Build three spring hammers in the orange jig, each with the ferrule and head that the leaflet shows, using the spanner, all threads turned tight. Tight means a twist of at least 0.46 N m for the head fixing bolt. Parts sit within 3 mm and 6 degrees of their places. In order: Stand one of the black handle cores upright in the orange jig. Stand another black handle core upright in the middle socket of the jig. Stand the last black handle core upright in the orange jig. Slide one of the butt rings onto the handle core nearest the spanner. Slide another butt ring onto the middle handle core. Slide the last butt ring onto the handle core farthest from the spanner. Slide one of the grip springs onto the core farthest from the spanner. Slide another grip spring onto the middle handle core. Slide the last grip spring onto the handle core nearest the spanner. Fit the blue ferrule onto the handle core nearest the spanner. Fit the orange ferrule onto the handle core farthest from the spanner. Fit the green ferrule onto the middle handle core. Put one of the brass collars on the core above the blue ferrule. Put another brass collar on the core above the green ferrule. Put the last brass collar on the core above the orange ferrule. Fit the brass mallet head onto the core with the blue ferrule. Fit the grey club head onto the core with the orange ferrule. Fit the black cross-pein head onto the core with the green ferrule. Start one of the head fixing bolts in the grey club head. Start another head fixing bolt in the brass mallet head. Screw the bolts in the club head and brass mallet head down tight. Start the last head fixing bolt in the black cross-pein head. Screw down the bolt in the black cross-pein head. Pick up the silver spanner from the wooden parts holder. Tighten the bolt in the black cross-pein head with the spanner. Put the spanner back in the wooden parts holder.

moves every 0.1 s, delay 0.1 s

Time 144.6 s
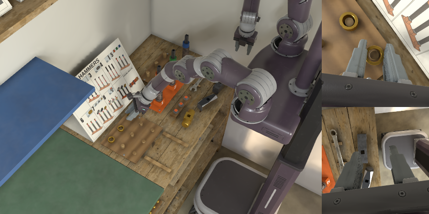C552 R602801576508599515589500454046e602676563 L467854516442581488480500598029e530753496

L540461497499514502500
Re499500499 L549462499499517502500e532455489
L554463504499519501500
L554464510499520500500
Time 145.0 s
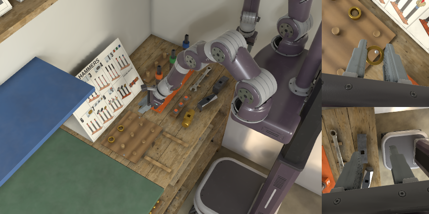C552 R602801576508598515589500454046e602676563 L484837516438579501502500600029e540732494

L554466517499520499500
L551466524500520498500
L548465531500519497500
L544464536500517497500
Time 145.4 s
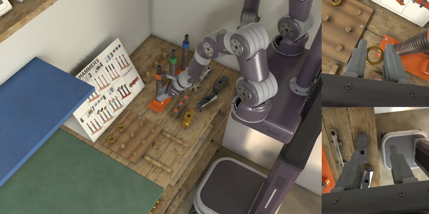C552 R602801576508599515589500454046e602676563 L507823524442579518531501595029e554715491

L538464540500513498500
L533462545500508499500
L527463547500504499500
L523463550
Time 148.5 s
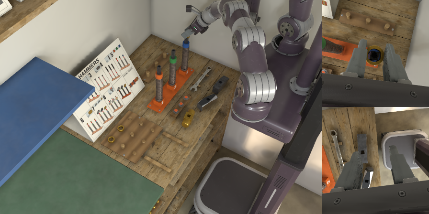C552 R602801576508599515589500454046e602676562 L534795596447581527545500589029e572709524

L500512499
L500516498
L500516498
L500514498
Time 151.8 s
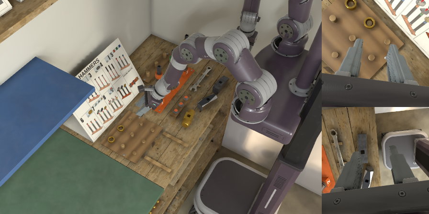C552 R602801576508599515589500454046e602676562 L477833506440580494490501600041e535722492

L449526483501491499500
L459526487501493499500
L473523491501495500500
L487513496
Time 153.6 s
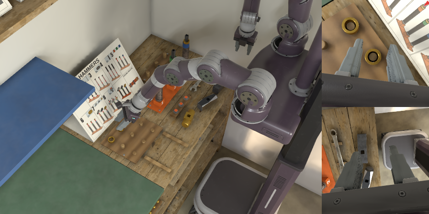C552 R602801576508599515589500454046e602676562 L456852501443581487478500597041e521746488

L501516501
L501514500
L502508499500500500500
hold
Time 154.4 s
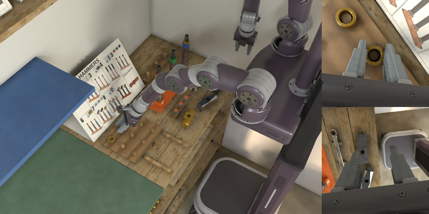C552 R602801576508599515589500454046e602676562 L456859501443581487478500598030e523756487

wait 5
L501499499
hold
hold
L501490499
L502480499
L505466504
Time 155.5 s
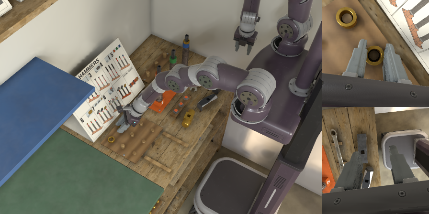C552 R602801576508599515589500454046e602676562 L456858501443581487478500598029e523754488

L509456510500500500500
L512448518500501500500
L515444525500503500500
L517446530500504499500
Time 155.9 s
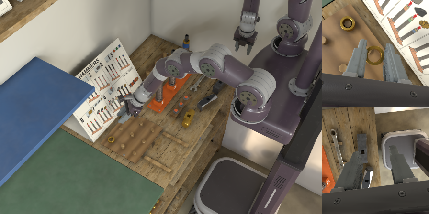C552 R602801576508598515589500454046e602676562 L459841505442581488479500598029e523735491

L517447534499505499500
L518450535499505499500
L520450537500505500500
L523452538500506500500
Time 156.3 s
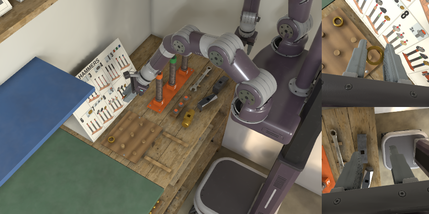C552 R602801576508598515589500454046e602676562 L466819519442581492486500599029e529715498

L527455538500506500500
L531457538500506499500
L534459539500506499500
L538466538500506500500
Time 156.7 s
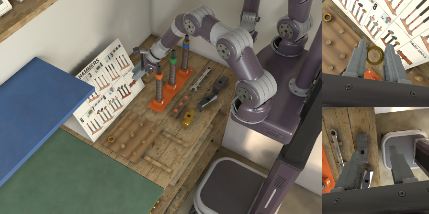C552 R602801576508598515589500454046e602676562 L477800535441581497495500600029e539699504

L542471538500506500500
L546478538500506499500
L549485539500506499500
L550494539500506500500
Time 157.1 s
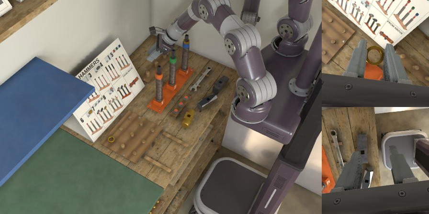C552 R602801576508599515589500454046e602676562 L494788551441581502504500600029e551690509

L549501537501505500500
L539509528501504499500
L526513519501503499500
L513510509
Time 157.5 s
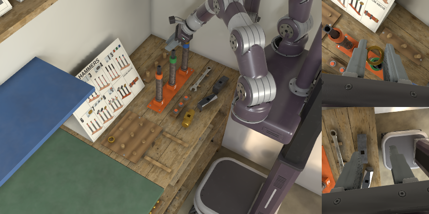C552 R602801576508599515589500454046e602676562 L514788566441581506511500599029e563692515

L505504502500501500500
hold
L500499498
hold
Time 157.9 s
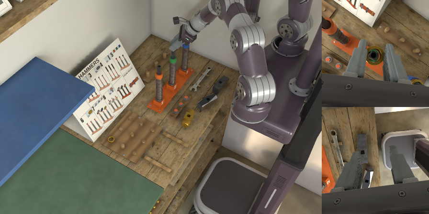C552 R602801576508599515589500454046e602676562 L517791569442581507512500599029e564695517

hold
hold
L499499498
hold
hold
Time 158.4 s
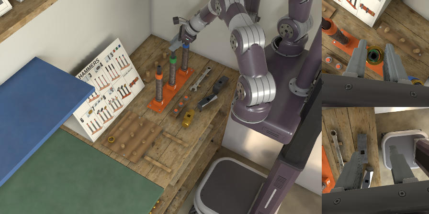C552 R602801576508599515589500454046e602676562 L517791569442581507512500599029e564695517

hold
L501503499
L502507500
L502509499
L501508499
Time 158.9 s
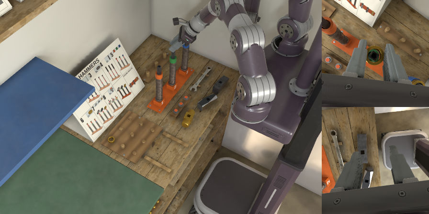C552 R602801576508599515589500454046e602676562 L517792569442581507512501599029e564697518

hold
L500501498
hold
hold
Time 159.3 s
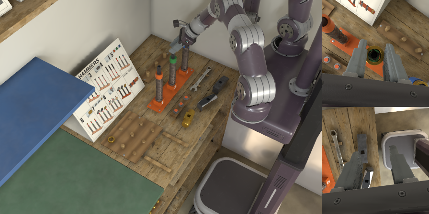C552 R602801576508599515589500454046e602676562 L517795569442581507512500599029e564698518

L500505499
L500512499
L500516499
L501516499
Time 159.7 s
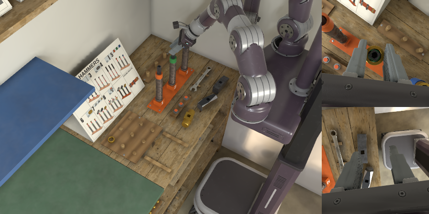C552 R602801576508599515589500454046e602676562 L517798569442581507512501599029e564701519

L501514499
L501511498501500500512
L500505498
L500501498
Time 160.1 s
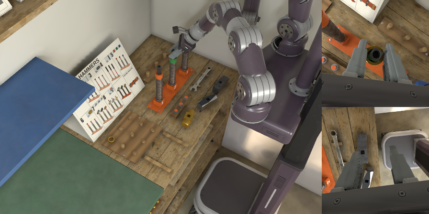C552 R602801576508599515589500454046e602676562 L517804569442581507512500599035e564706520

hold
hold
hold
L507497498
L514494496
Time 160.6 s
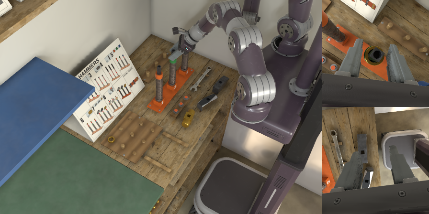C552 R602801576508599515589500454046e602676562 L517804569442581507512500599041e563706520

L522492490
L529493483
L529501470
L524509457
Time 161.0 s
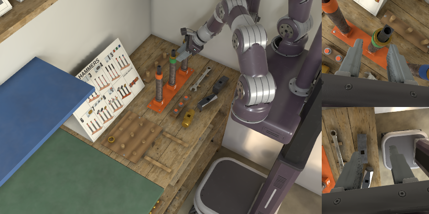C552 R602801576508599515589500454046e602676562 L527802564441581508512500599041e569701519

L510515449
L496518445
L482520446499497500500
L472521450499495500500
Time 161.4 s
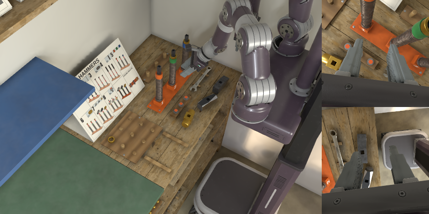C552 R602801576508599515589500454046e602676562 L529809542442581507512500599041e570698513

L464520456500494500500
L458520459500493500500
L455520462500492500500
L453520465500492501500
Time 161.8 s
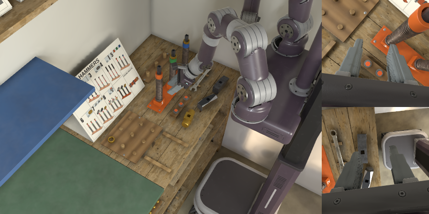C552 R602801576508599515589500454046e602676562 L513818525442581501503500600041e558704506

L451520467500493501500
L450519469500493501500
L449519470500493501500
L449519472500493501500
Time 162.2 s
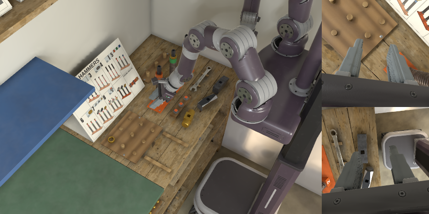C552 R602801576508599515589500454046e602676562 L492827512442581495492500600041e542713499

L448518473500493501500
L447518472500493501500
L448518470500493501500
L450517469500493501500
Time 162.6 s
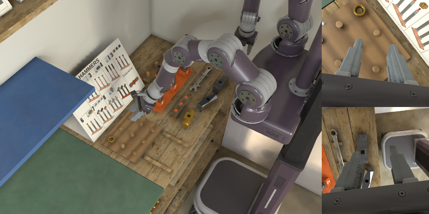C552 R602801576508599515589500454046e602676562 L470836501443581489482500598041e528724492

L450515466500492501500
L454514466500493500500
L465515472500495501500
L478516481500497501500
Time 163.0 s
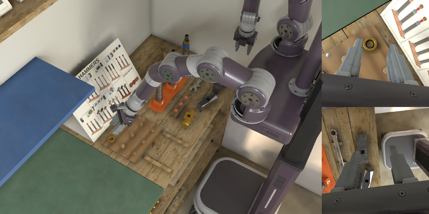C552 R602801576508599515589500454046e602676562 L450843487444581483471501596041e516736483

L489509491
hold
hold
L501499500
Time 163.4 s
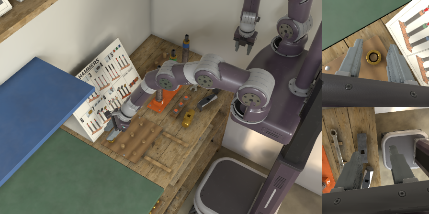C552 R602801576508598515589500454046e602676562 L446847484444581482470500595041e514742479

L501501500
L500510501500503500500
L500518503501506501500
L501521503501506501500
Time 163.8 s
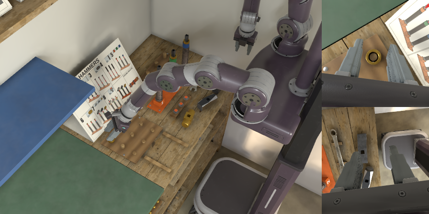C552 R602801576508599515589500454046e602676562 L446850484444581483472500596041e514744479

L501519502500505500500
L500516501
L501513500
L501507500501500501500
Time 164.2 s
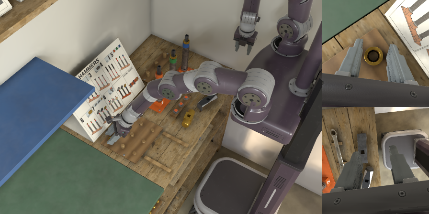C552 R602801576508598515589500454046e602676562 L446858485443581487478500597041e516754477

hold
hold
L501499500500500500460
L501499500500500500460
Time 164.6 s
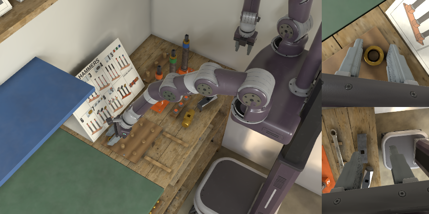C552 R602801576508599515589500454046e602676562 L446859485442581487478500597040e517756477

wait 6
L501499500
hold
hold
hold
L501491500
L502482501
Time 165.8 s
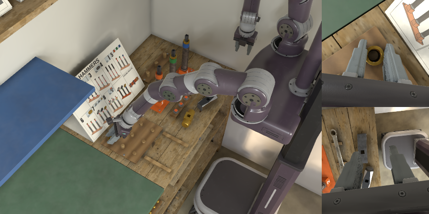C552 R602801576508598515589500454046e602676562 L446859485442581487478500597030e517756477

L507469507
L514460513
L521455521
L527453526500501500500
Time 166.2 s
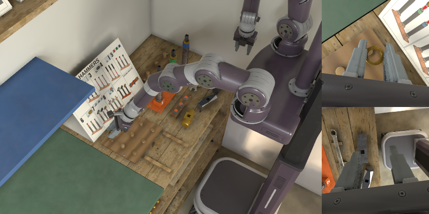C552 R602801576508598515589500454046e602676562 L448848489442581488478499598030e517743480

L530453529
L532452529499501499500
L532453529499501499500e517449522
L532453529500502499500
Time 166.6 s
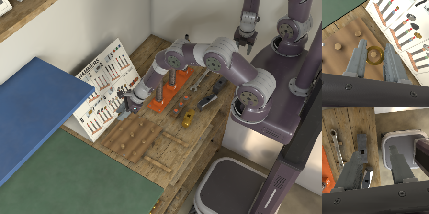C552 R602801576508598515589500454046e602676562 L460828500442580488479499598030e523721488

L532454530500502499500
L532456529
L532454531499501500500
L532455532500502500500
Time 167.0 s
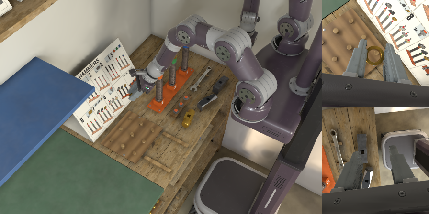C552 R602801576508598515589500454046e602676563 L474809513442581490482499598030e533702496

L533459533500502499500
L534463536
L537472540500501499500
L537483540500502499500
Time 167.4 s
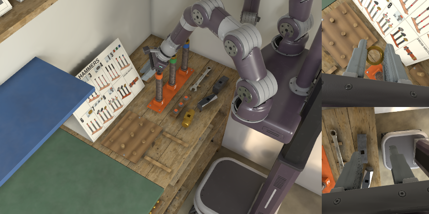C552 R602801576508598515589500454046e602676563 L487792527441581491484499599030e545687501

L529497532
L519508521500501500500
L510509510
hold
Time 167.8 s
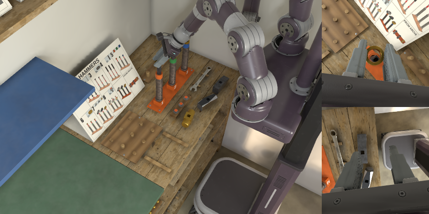C552 R602801576508599515589500454046e602676562 L500789541442581492486500599030e553688508

hold
hold
hold
hold
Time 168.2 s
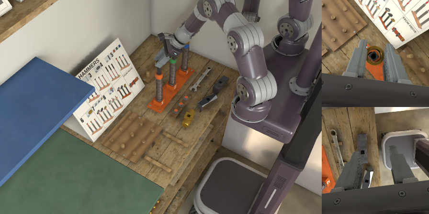C552 R602801576508599515589500454046e602676562 L500790541442581492487500599030e553688509

L501504500
L501508500
L500510500
L500508499
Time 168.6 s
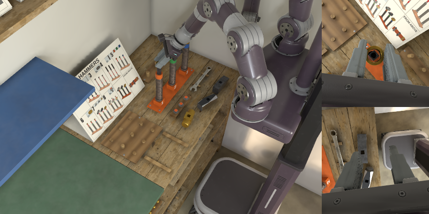C552 R602801576508599515589500454046e602676562 L501792542442581492486500599030e553690509

L500505498
hold
hold
hold
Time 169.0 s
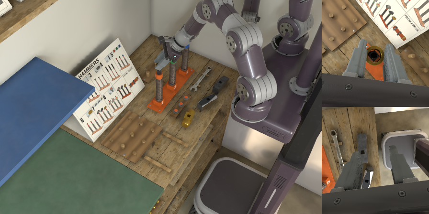C552 R602801576508599515589500454046e602676562 L500795542442581492487500599030e553692510

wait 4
L500506498
L500513498
L500516498
L501516499
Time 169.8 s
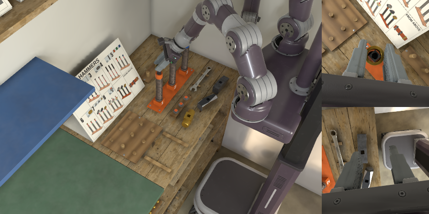C552 R602801576508599515589500454046e602676562 L500798542442581492486500599030e552694511

L501514499
L501511499500500500512
L501506498
hold
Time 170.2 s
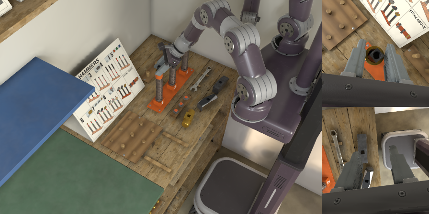C552 R602801576508599515589500454046e602676562 L500804542442581492486500599041e552699512

hold
L500499499
hold
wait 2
L506496499
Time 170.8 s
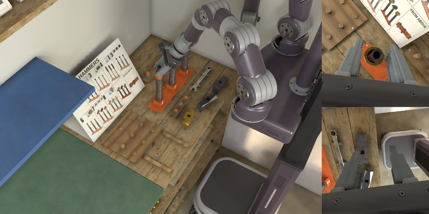C552 R602801576508599515589500454046e602676562 L500805542442581492486500599042e552700512

L514494500500500500513
L524492501501498499500
L534495499501493498500
L542508491502484497500
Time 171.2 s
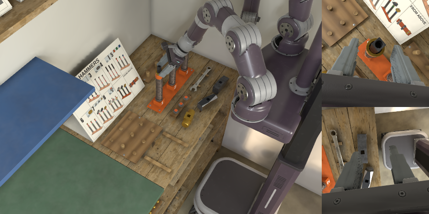C552 R602801576508599515589500454046e602676562 L506803542442581492485500599055e555697513

L546525483503476495500
L541536475503471494500
L534541469503469495500
L529544464502468496500
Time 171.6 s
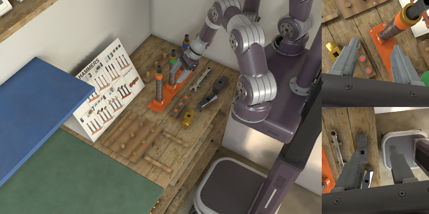C552 R602801576508599515589500454046e602676563 L523811536451585478456498590055e562702517

L525544461501468497500
L523545460500468498500
L520544463499470499500
L515538472499478500500
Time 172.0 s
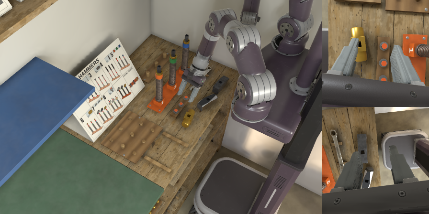C552 R602801576508599515589500454046e602676562 L534830521469586460420499560055e560716519

L509529483499487500500
L504515492
L501504497
hold
